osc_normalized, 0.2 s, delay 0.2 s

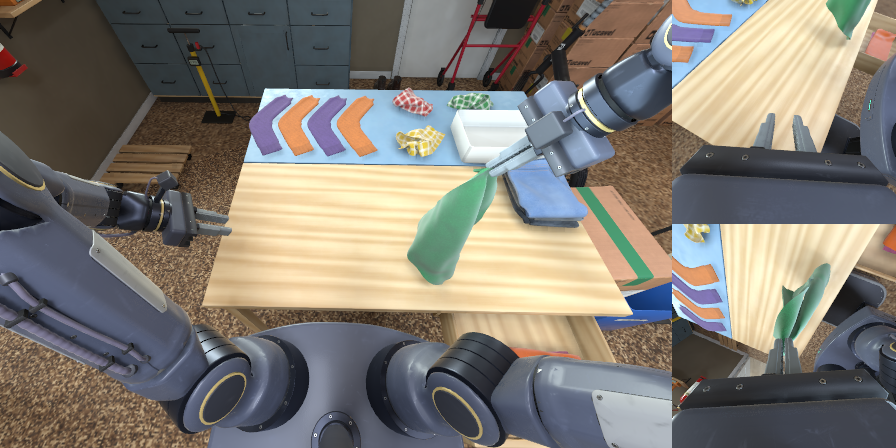R 359 -249 1216, 20 35 -91, -89 -33 -32, 3. L 362 271 1009, 30 -64 -71, -91 -42 0, 25. Base. Camera 41 2 1528, 54 2 -84, 3 -100 0

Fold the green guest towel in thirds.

[0.093, 0.173, 0.062, 0.056, 0.032, -0.098, 1.00, 0.001, 0.002, -0.001, 0.000, 0.000, 0.000, 0.54, 0.000, 0.000, 0.000]
